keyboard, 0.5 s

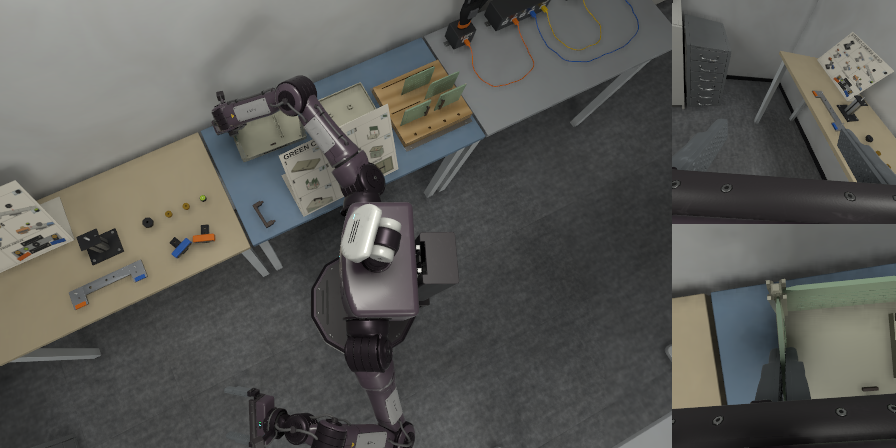R -364 1477 791, -13 94 32, 92 0 39, 3. L -251 1227 -160, -90 42 11, -3 -33 94, 110. Base. Camera 2406, 2 96 27, 100 -2 0

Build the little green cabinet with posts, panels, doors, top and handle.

R> f1 z31
